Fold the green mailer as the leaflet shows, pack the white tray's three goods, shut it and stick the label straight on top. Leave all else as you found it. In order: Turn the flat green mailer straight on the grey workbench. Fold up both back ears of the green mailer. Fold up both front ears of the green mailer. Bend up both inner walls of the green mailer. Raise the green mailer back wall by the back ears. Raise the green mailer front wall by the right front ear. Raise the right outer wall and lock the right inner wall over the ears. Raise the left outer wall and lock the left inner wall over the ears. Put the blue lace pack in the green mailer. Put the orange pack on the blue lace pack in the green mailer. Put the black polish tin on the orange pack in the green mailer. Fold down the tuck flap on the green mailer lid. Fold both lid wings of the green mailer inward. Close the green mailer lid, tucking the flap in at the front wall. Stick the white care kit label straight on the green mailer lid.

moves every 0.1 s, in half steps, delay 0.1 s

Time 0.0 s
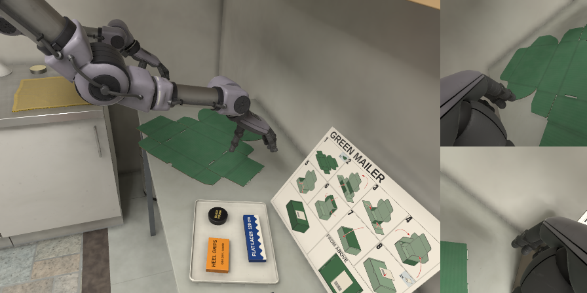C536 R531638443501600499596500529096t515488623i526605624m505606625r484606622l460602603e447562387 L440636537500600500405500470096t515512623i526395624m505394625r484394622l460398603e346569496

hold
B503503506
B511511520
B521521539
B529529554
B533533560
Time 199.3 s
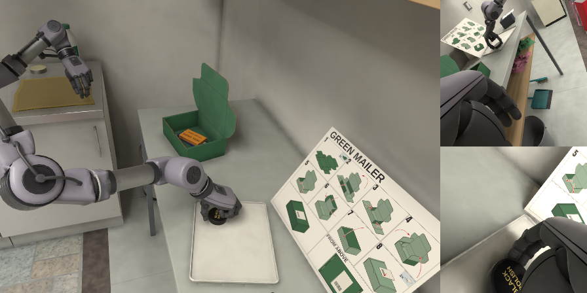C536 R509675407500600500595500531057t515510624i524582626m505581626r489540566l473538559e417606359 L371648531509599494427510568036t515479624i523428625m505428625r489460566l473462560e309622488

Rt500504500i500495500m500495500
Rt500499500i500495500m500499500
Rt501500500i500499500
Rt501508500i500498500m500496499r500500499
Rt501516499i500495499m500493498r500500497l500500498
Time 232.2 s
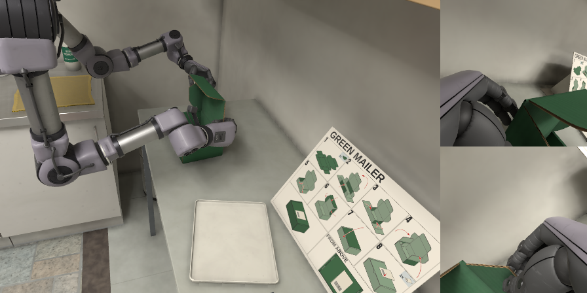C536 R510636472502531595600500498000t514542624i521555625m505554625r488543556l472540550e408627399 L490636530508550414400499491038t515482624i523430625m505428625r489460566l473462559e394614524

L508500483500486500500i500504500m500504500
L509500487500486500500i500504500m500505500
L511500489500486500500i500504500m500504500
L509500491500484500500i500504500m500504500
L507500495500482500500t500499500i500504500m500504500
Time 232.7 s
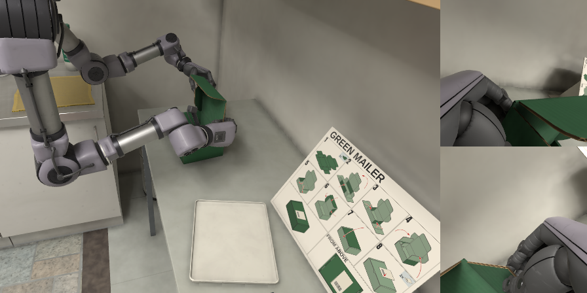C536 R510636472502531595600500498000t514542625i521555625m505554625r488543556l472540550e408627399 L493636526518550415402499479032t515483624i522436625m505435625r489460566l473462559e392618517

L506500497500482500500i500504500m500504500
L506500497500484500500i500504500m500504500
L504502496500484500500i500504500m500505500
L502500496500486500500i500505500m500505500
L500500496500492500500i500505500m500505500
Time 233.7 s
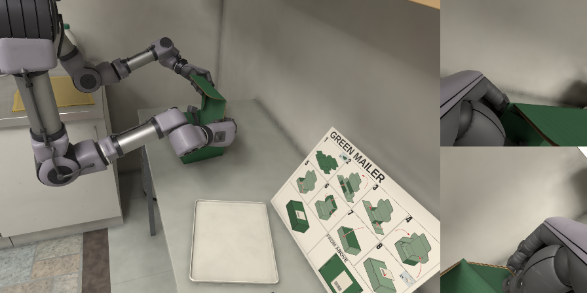C536 R510636472502531595600500498000t515541625i521555625m505554625r488543556l472540550e408627399 L494636525532550420407499462003t515466622i521448623m505449623r489460564l473462557e389621510

Lt502483495i499514495m500512495r500500497l500500498
Lr500500497l500500498
R498500502 L500500500500498500500t502482494r500500497l500500498
R491500507500506500500 L498500500500496500500t502480492r500499497l500499498
R483500512498512502500 L494500501500494500500t502476491i499515494m500513494r500499497l500499498
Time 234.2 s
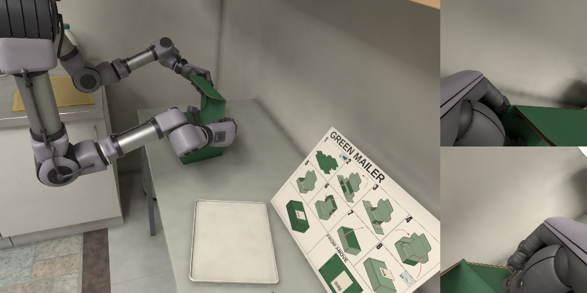C536 R510636472502531595600500498000t515542625i521555625m505554625r488543556l472540550e406627400 L494636525533550420408499462002t515468623i521451624m505451623r489460559l473462554e388621510

R478500518500510502500 L492500501500494500500t503472489i499517493m500515493l500499498
R480500518502506502500 L492502501500492500500t503469487i498519492m500517491r500499498
R484500519504498500500 L496500498500492500500t504465484i498521490m500518489l500499499
R486500519504494500500 L494502497500494500500t504464483r500499499
R491502515504494502500 L496502496498496500500r500499500l500499499
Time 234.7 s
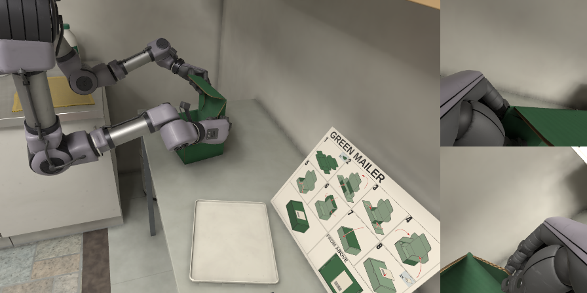C536 R506636476507530595600500492000t516541625i521555625m505554625r488543556l472540550e400625407 L493636527538551422410499456001t514469623i520453625m505453624r488458556l472461551e385622508

R495502512502496502500 Li498519490m500516489
L503502492
R497500508t501519493
Rt501514495i499493498m500494498
R499498508494494501500t500505498i500497499m500498499
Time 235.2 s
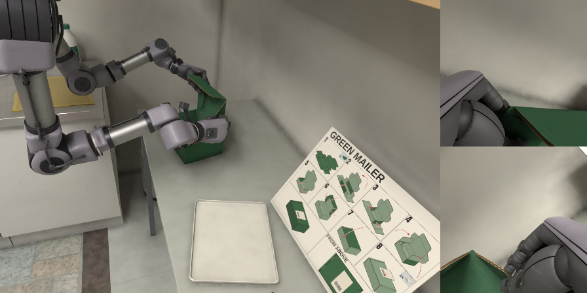C536 R505636477506530595600501493000t516540625i521556626m505555625r488543556l472540550e400625407 L492636527539550423411499455001t514469623i520453625m505453624r488457556l472460551e384622508

R499498508488490503500t500500499i500501500m500501500
R493498511490488503500t501500500
R485498511496488502500t500501500m500501500
R479500512496486500500t500501500i500500499m500501500
R479500514496486498500t500501499i500501499m500503500
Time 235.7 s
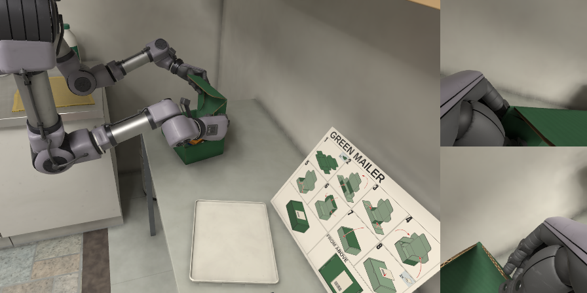C536 R503636478498536593600501502010t516534626i522562626m505557625r488543556l472540550e401626408 L492636527539550423411499455001t514469623i520453625m505453624r488457556l472460551e385622507

R481502514496482500500t500497498i500502499m500507500r500499503l500499503
R482502516498476500500t499494497i500504498m500510500r500499505l501498505
R491500515500470500500t499493497i500505498m500509500r500499505l501498506
R495500516500468500500t499494499m500504501r500499505l500499505
R497500510500478500500t500498501i500503500r500499505l500499504
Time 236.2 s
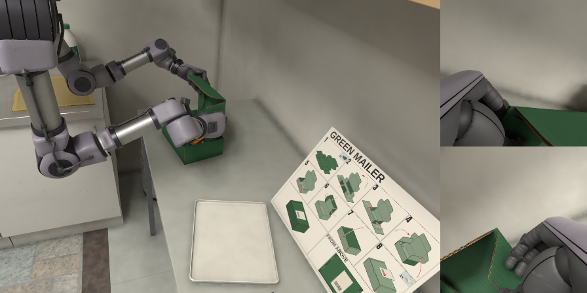C536 R499636482479538590598501522028t515526623i523570624m505568625r488541562l473538557e408627404 L492636526539550423411499455001t514469623i520453625m505453624r488457556l472460551e385622507

R498500504m500499500r500499504
hold
hold
R485508489499498494500i500500501 L487502491507498489500
R470516477495498488500 L471502483512496475500
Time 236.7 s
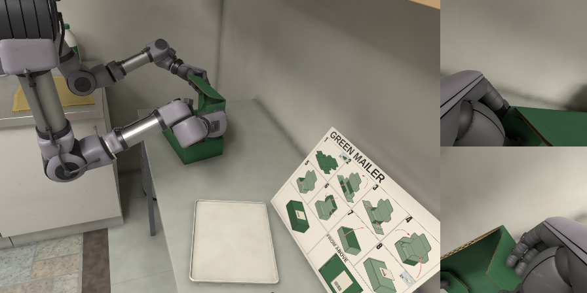C536 R498636481476538589596499526028t515526625i523571625m505567625r489540566l473537559e409627402 L492636526540550424411502455001t514469623i520453625m505453624r488457556l472460551e383623506

R461524470495498486500i500499501 L460506476515496469500
R464526475499498488500 L462510478517498469500
R472526479503498490500 L464512479517500467500
R474530482503500492500i500499500 L462518478517500467500
R476532482503500492500 L462522478517500467500
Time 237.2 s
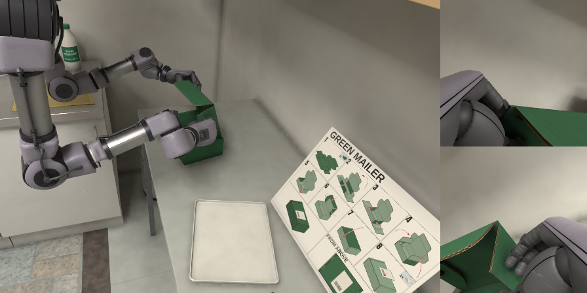C536 R489644474480542589596488527027t515526625i522569625m505567625r489540566l473537559e400626394 L482637521557546432418537456001t514469623i520452625m505452624r488457556l472460551e367626500

R477532484505500492500 L466526479517500469500
R481532486505500492500 L468530481517500469500
R483532488505500492500 L468532481517500469500
R487530489503498494500 L473534484517500469500
R491528491503498494500 L477534486517500467500
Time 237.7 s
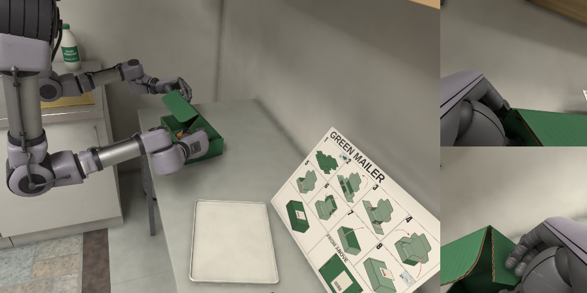C536 R484651471482540590595482527027t515526625i522568625m505567625r489540566l473537559e398625387 L475642517568539438431563463002t514469623i520453625m505452625r488457556l472460551e355627502

R493526491503500494500 L479534488517500467500
R493524493503500494500 L481532490517500471500
R494516495 L488522495510500483500
Ri500501500
hold
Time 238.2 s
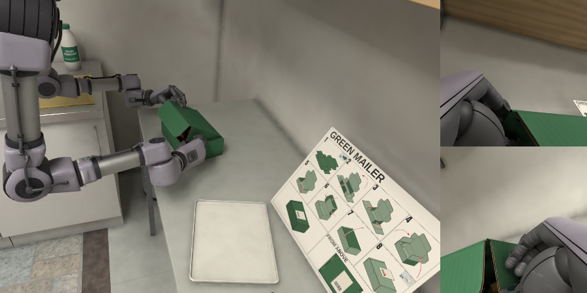C536 R483656470483539591594478527027t515526625i522568625m505567625r489540566l473537559e398625383 L472647515576531442446579471002t513469623i520453625m505451625r488457556l472460551e354626506

Ri500502500
Rt500498500i500504500m500502500 Lt503472489i499514493m500514491
R502498496t500495500i501508500m500506500 L500508502500500504500t501490497i500505498m500505497
R505496490t500492500i501513500m500509500 L502510502497500508500t500501500i500499500m500499500
R507496485t500490500i502516500m500510500 L504506502497504512500
R507496485t500489500i502517499m500511500 L506498505499506514500i500499500
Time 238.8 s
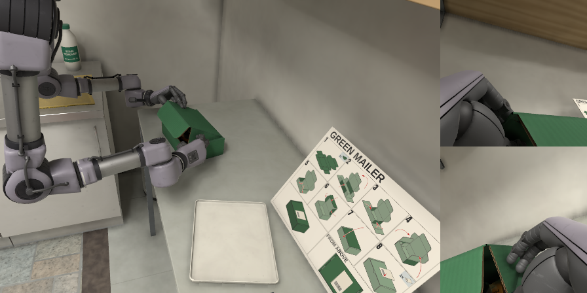C536 R484656468483539591594478527046t515518625i524582625m505576625r489540566l473537559e399624381 L472648515574533441442576470006t513471624i521451625m505449625r488457556l472460551e354626506

R509496487t500488500i501510500m500511500 L505494507501506516500t500500499m500500499
R509496487t500488500i501506500m500511500 L505494507500506518500t500502499i500498499m500498499
R509494485t500489500i500505501m500511500 L503492508500508518500t501504500i501491499m500492499r500501503l500501502
R510492483500500498500t500491500i500505501m500509500 L505490512500510520500t502506500i502482499m500485499r500501505l501502505
R510492483i500502500 L503490514498510520500t503509501i502481499m500481499r500501505l501502507
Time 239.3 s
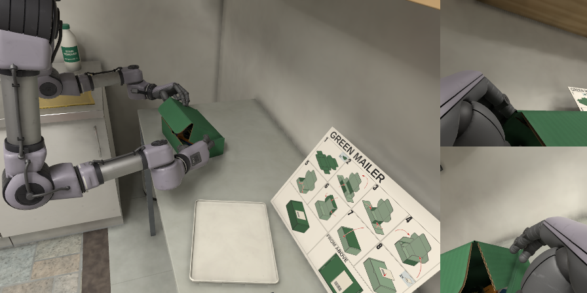C536 R486654464483539590594478527080t515500625i525596626m505594625r489540566l473537559e402624376 L473646517563544436429566475023t514477623i522440624m505439625r488458559l473461553e356626507

R510490483500500498500 L503490516498510522500t502512501i502479498m500481499r500501505l500501505
R509484485498500496500 L501492516500510520500t502514500i502481497m500486499r500501505l500500503
R509478489499498494500 L502490520500512520500t500510500i502482498m500493501r500501504l500500502
R511472491497498492500 L502488522498510520500t499507500i501493502m500495501
R513466493495498489500 L503486528496508518500t499505500i500500503m500495501
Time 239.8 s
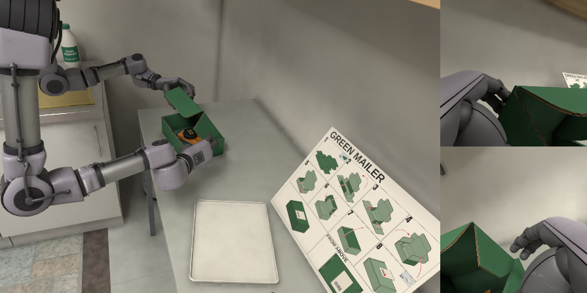C536 R489649460484541590592474528083t515498625i525596625m505596625r489540566l473537559e405622371 L473644522548554430416551482064t516494624i524410623m505418625r489459565l473462559e360625512

R511464493495498489500 L494490540497508516500t499502500
R511464495497498490500 L485492553501510516500i500503501
R509462495497496490500 L481490556511508515500t500498500
R508462497495496489500 L485486555521506514500
R508460497495498488500 L488486549529504511500t500497500
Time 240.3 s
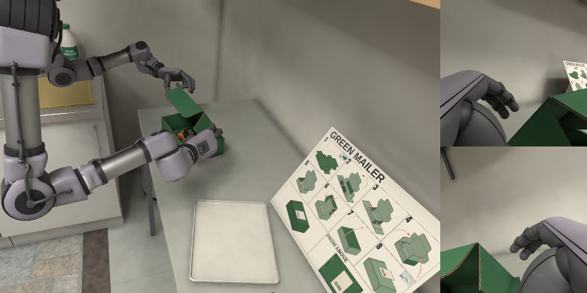C536 R492639458486547587588466533083t515498625i525596625m505596625r489540566l473537559e407621367 L469641536534566432408539491065t515494624i524415625m505414625r489459566l473462559e361622524

R508460499495498488500 L490486547533504509500
R508460499495498488500 L490484545535504509500t500498500
R508464497497498490500 L492486539531502509500
R504476498499498494500 L494492526522502506500
L497498510
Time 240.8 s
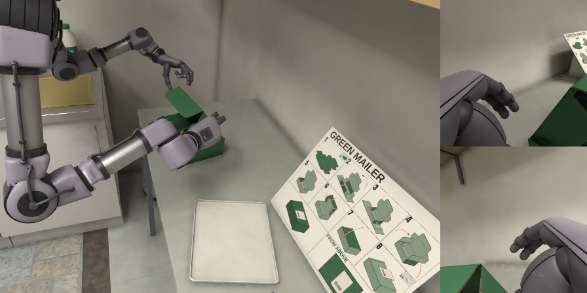C536 R494631458489551585584459535083t515498625i525596625m505596625r489540566l473537559e410621365 L467639546528582450406533502063t515492624i524415625m505414625r489459566l473462559e363620530

R500498500
R500500500
hold
hold
R503484506502500496500 L520506504506512505500t500503500i500497500m500497500
R507468511505500492500 L541510510513524507500t500506500i501493500m500493500
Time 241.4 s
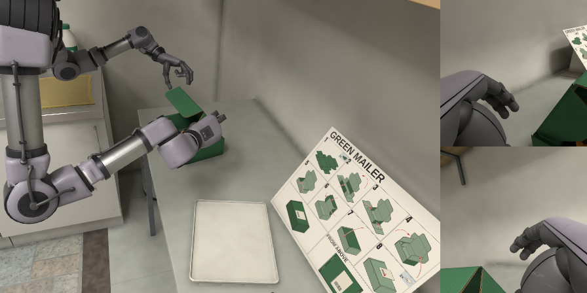C536 R494630458489550586584459535083t515498625i525596625m505596625r489540566l473537559e410621366 L467640546525583451405532506064t515493624i524414625m505414625r489459566l473462559e366619530

R513458515505498490500 L555508513517530508500t500509500i501490500m500491500
R511460515505498490500 L551510511517532508500t500510500i501490500m500490500
R502468522505500492500 L550514505517534508500m500494500
R497478530505500494500 L550512501518532504500
R493484535505500494500 L551514493518532498500
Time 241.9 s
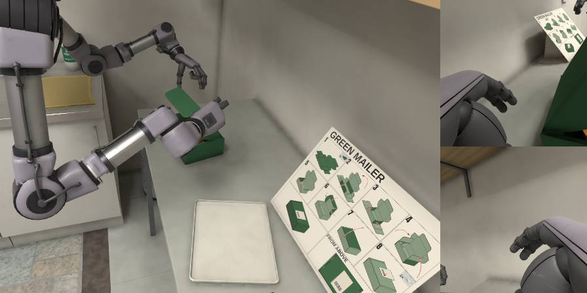C536 R495620465493547588580450533083t515498625i525596625m505596625r489540566l473537559e411623372 L482643548506592461411523540088t515505624i525401625m505402625r489459566l473462559e393612531

R488488539505498494500 L552516483517532491500
R486492539503500494500 L551516470513530485500
R486494541502500496500 L545514464510528481500
R484496541502500496500 L540514457508528479500
R484498541502498496500 L539514449508528475500
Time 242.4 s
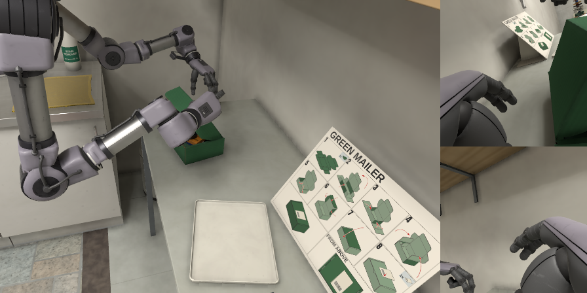C536 R492618474494545589578446532083t515498625i525596625m505596625r489540566l473537559e404626390 L493647541510594468428529563088t515505624i525401625m505402625r489459566l473462559e408604527

R484500541502498496500 L538518439506526474500
R484500543504496498500 L535528429506524476500
R484500543508494499500 L533542423506518482500
R486500541508492497500 L529554422503510488500
R486500541510492497500 L520572434501504494500
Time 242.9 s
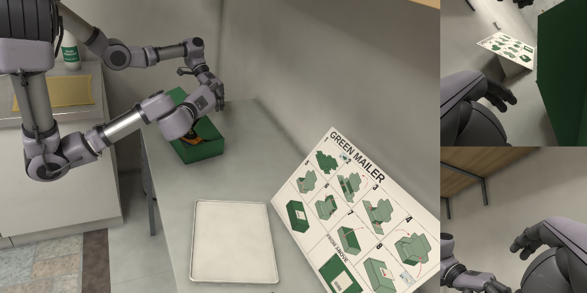C536 R488618485492541591575443533083t515498625i525596625m505596625r489540566l473537559e400626403 L502656523521593469447537576088t515505624i525401625m505402625r489459566l473462559e415602518

R486500539510492499500 L510580453
R489500527506494501500 L502556474
L501522492
hold
hold
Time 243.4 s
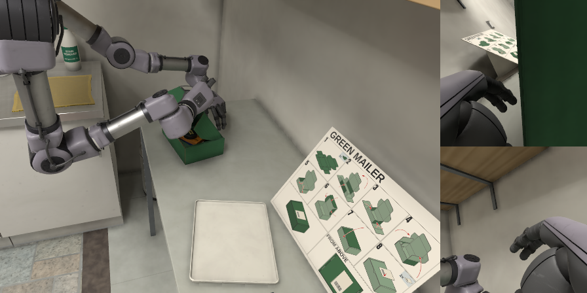C536 R486618491488537592574441533083t515498625i525596625m505596625r489540566l473537559e400625408 L504667516521593469447538576088t515505624i525401625m505402625r489459566l473462559e419599517

hold
hold
R504518502498502500500 L496500498
R506536503496504498500 L492500495
R494540497496506498500 L488500495
R483538490498506496500 L488500495
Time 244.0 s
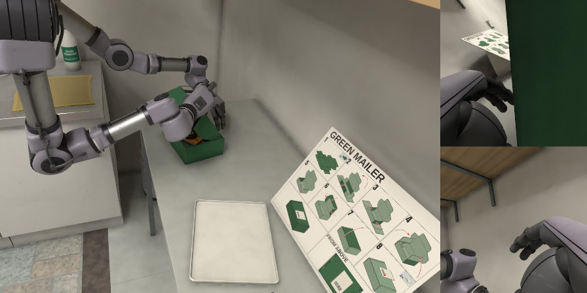C536 R486624491492539592574441532083t516498625i525596625m505596625r489540566l473537559e399625407 L502667515521593469447537576088t515505624i525401625m505402625r489459566l473462559e416602515

R477538488499506494500
R477540488499506494500 L498500498
R481538490499506494500t498499499
R485536491501504494500
R492536495
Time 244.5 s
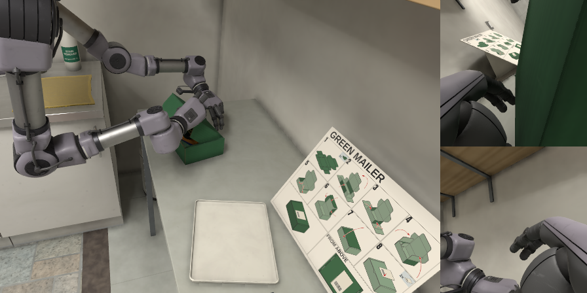C536 R481633488498540592572437529083t516498624i525596625m505596625r489540566l473537559e393625402 L501667515521593469447537576088t515505624i525401625m505402625r489459566l473462559e415603515

R500534500500500496500
R506532503t497500500
R506532503 Lt501500500
R502532502
R496534500
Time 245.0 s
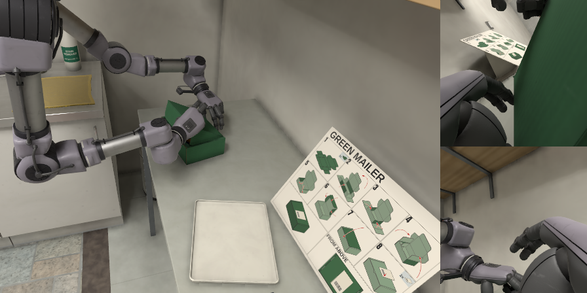C536 R482642488498540592571436529085t516495624i525596625m505596625r489540566l473537559e396625399 L502667515521593469447537576089t514505624i525401625m505402625r489459566l473462559e415603515

R492534497
R492532495t497503501l500501501
R490530495t497504501
R488526495t498506501 Lt502500501
R480508496
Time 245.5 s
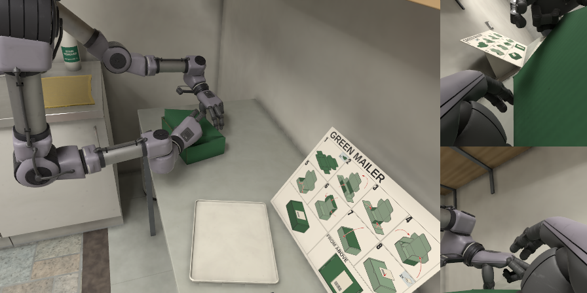C536 R479650487498540592571436529086t513495624i525596625m505596625r489540566l473538560e397626396 L502667515521593469447537576089t515506624i525401625m505402625r489459566l473462559e415603515

R472482495500502500500t500507501l500499500 Lt502499501
R478454500497500506500
R495438510497498512500t502499500
R528450529501496510500l500500499
R547472540503496506500 Lt500499499
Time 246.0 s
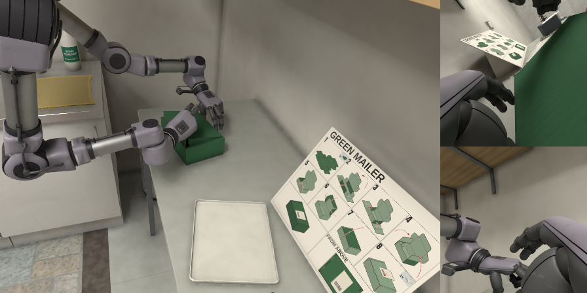C536 R479639490494540591574441531082t515499625i525596625m505596625r489540566l473538560e391624402 L501667515521593469447537576088t516505625i525401625m505402625r489459566l473462559e415603515

R537490530 Lt499500499
Rt500499500
hold
hold
R502520498498500498500
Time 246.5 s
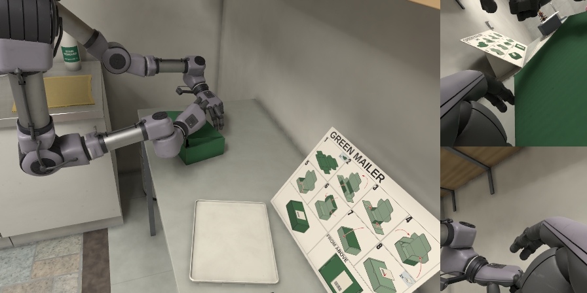C536 R482639492494540591575441531083t515498625i525596625m505596625r489540566l473538559e396625405 L501667515521593469447537576088t515505624i525401625m505402625r489459566l473462559e415603515

R500540496494500497500
R501546494
R498542496496502500500
R500534498
R498528498
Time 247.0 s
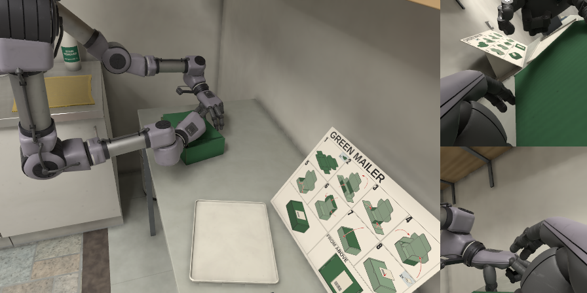C536 R482649492495543590574441532082t516498625i525596625m505596625r489540566l473538559e398626402 L501667515521593469447537576088t515505624i525401625m505402625r489459566l473462559e415603515

R500524498
R500522500t498498499
R500514500
Rt497498499
Rt496497499
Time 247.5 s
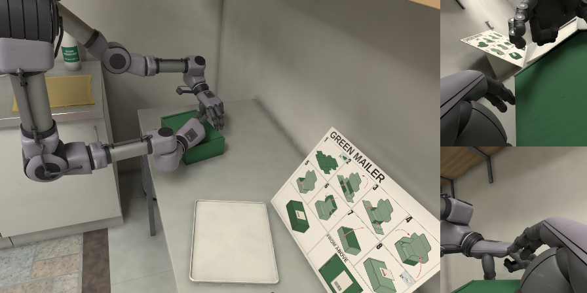C536 R482653491494543590574442532081t518500624i525596625m505596625r489540566l473538559e400626401 L501667515521593469447537576088t515505624i525401625m505402625r489459566l473462559e415603515

Rt495496499
R500498498t496501499i500497500m500498500 L500494500t500498500i500503500m500502500
R501478488500500496500t497505500i499494500m500495500 L506472503500498500500t500494500i499506500m500505500
R504458474503498494500t498508500i499491500m500491500 L511446507500496500500m500505500
R508452457503496490500t500511500i499490500m500490500 L507422515t500495500i499506500m500505500
R511460445503496488500t500511500i499490500m500489500 L494412520498498502500t500495500i499506500m500505500
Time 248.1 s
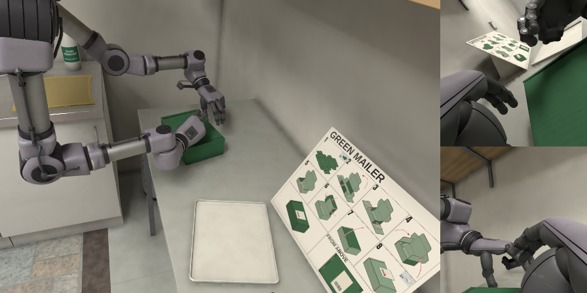C536 R483646486495543590572439533064t515508624i524586625m505587625r489540566l473538559e399626396 L503657517522593470446537575076t515499624i525408625m505407625r489459566l473462559e413606513

R512470433505496488500t500511500i499490500m500489500 L474416524493492505500t500495500i499506500m500505500
R515478427505494488500t500510500i499490500m500489500 L458428524489488511500t500495500i499506500m500505500
R515484423503492488500t500499500i500499500m500499500 L444458519484484519500t499495500i499506500m500505500
R517486425503492488500t501509499i500495500m500495499r500500499l500500499 L441480513480480520500t499495500i499505500m500505500
R517488421505492486500t500499500i500499500m500498500r500500501l500500501 L435494510480478522500t500495500i500505500m500505500
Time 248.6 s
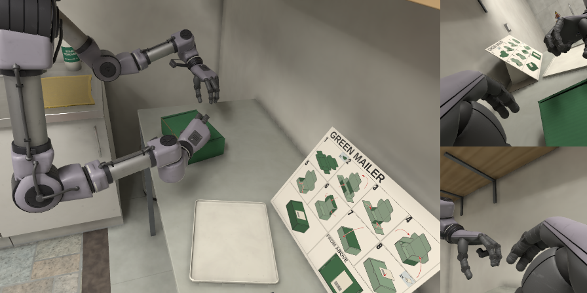C536 R487640465494540591562429535038t515521624i523575625m505574625r489540565l473538559e410622370 L490641522515591461431538562058t515490624i524418625m505416625r489459566l473462559e403613514

R515490421505494486500t500503500i500495500m500495500r500500501l500500501 L435498508480478522500t500495500i500505500m500505500
R517490421505494488500t500505500i500496500m500498500l500500501 L435498508480478522500t500496500i500505500m500505500
R519488421505492488500t501520495i499490498m500491497r500500497l500500498 L433498506480478520500t500496500i500505500m500505500
R519488419505492488500t500501500i500499500m500499500r500499500l500500499 L431498504480478520500t500496500i500505500m500505500
R519490423503492488500r500500501 L434496502480480520500t500496500i500505500m500505500
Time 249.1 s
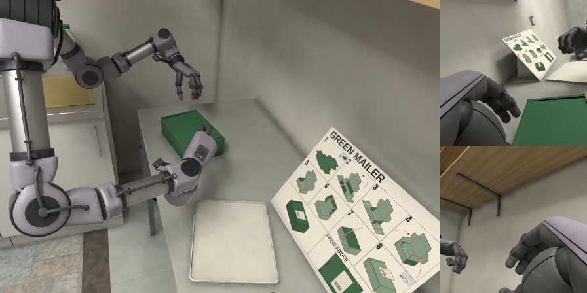C536 R491637446493538592552422536020t516532622i522567624m505567624r489540565l473538559e425610347 L474641523508586450415532542045t515484624i523426625m505423625r489459566l473462559e384621516

R521492424503492488500l500500501 L430494502478480522500t500496500i500505500m500505500
R523490422503490488500 L428494501478478522500t500496500i500505500m500505500
R521490424501486488500 L430496498480478520500t500496500i500505500m500505500
R523490424499482488500 L430494498480480520500t500496500i500505500m500505500
R523492424499480488500 L430492496480480520500t500496500i500505500m500505500
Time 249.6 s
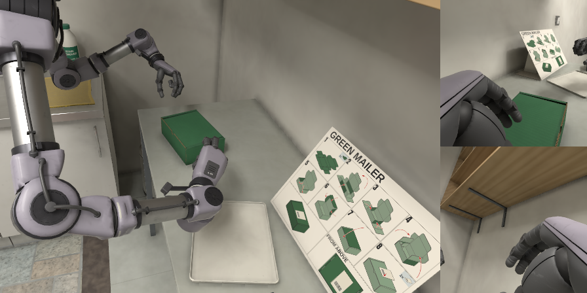C536 R496635426488539591538417541032t515523624i523570625m505570625r489540567l473538560e436598337 L455639522503577436404521520031t515479624i522433625m505431625r489459566l473462559e362623520

R523492428499480488500 L432492498482480520500t500495500i500505500m500505500
R514496455 L456496496487486513500t500495500i500505500m500505500
R505500484 Lt500495500i500505500m500505500
R502502500500498500500 L500500500t500495500i500505500m500505500
R500500502 Lt500495500i500505500m500505500
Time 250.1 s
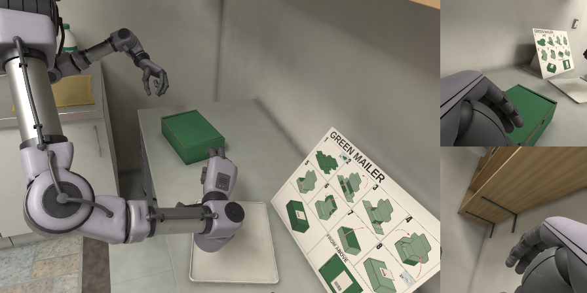C536 R500634415482540590530415544032t515523624i523570625m505570625r489540567l473538560e441595336 L446637521503571429401513508016t515471624i521441625m505439625r489459566l473462559e348621524

Lt500495500i500505500m500505500
Lt500495500i499505500m500505500
Lt500495500i500505500m500505500
Lt500495500m500505500
Lt500495500m500504500
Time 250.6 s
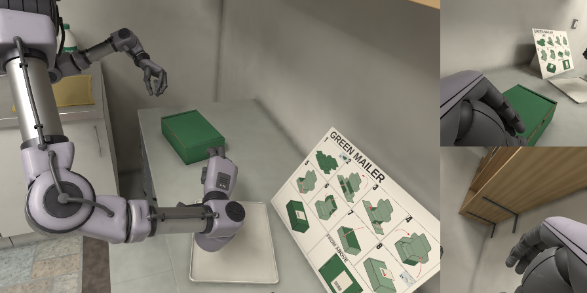C536 R499634416481540590530415544032t515523624i523570625m505570625r489540567l473538560e441595336 L446637522503571429401513508001t515464625i521448626m505447625r489459566l473462559e349621524

Lt500495500 B498495497
Lt500495500 B496485493
Lt500494498i500503499m500503499 B494473487
Lt502483493i499509496m500508496r500500498l500500498 B491462481
Lt502481492i499511495m500509495r500500497 B489453477
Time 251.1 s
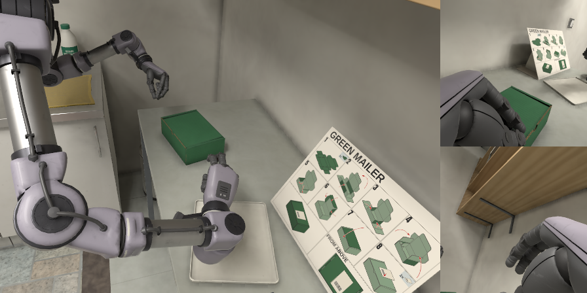C536 R501634402484540590531415543032t515523624i523570625m505571625r489540567l473538560e440595325 L451637510501571429401513512000t515458624i521449626m505451625r489459565l473462559e354621515

Lt502488495i499507497m500505497r500500497l500500497 B487445473
Lt501498499i500503499m500499500r500500497 B485439470
Lt500499499i500502499r500500497l500500498 B483435467
Lr500500497l500500498 B483432466
Lm500501500r500499498l500499498 B484434467
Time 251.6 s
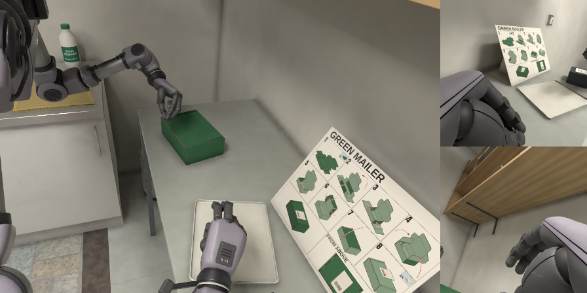C536 R503634356494540591536415540032t515523624i523570625m505571625r489540567l473538560e435595287 L466638469493571429403513522000t515459624i521449625m505451625r489459560l473462555e370621485

Lr500499500l500499499 B484435468
B484439470
Lr500500501l500500501 B486444472
B488451475
B491460480
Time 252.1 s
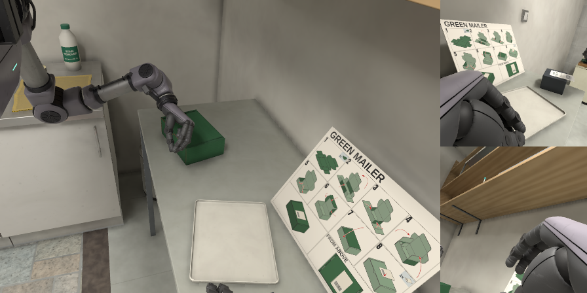C536 R501634312504540591540415536032t515523624i523570625m505571625r489540567l473538560e425595250 L476637428485571431406513533000t515459624i521449625m505451625r488459560l473462555e382621455

B493470485
B495481491
hold
hold
hold
